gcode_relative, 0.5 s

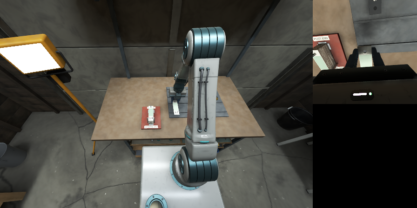R 510 -7 120, -5 4 -100, -1 -100 -4, 35. Base. Camera -3 148 795, 59 -2 -81, -3 -100 0

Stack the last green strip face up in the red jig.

G91 G1 X-23.8 Y118.3 Z0.6 A1.0 B1.1 C0.0 S29.1
